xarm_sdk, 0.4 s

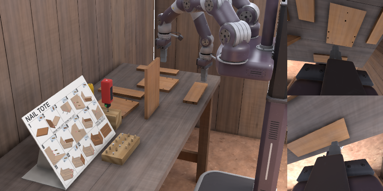R 259 -193 824, 1 0 -100, -21 -98 0, 0. L 475 -129 931, 1 0 -100, -4 -100 0, 0. Base. Camera -165 1814 1663, 33 -85 -42, -93 -36 0
right.set_servo_cartesian([259.1, -192.6, 823.5, -180.0, -0.5, -11.9])
right.set_gripper_position(0)
left.set_servo_cartesian([475.1, -128.8, 931.0, -180.0, -0.5, -2.5])
left.set_gripper_position(0)
base.move(0.0, 0.0, 0.0)

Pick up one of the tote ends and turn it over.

right.set_servo_cartesian([259.5, -192.3, 823.4, -180.0, -0.4, -11.9])
right.set_gripper_position(1)
left.set_servo_cartesian([475.4, -128.9, 930.6, -180.0, -0.4, -2.5])
base.move(44.1, 63.9, 0.0)
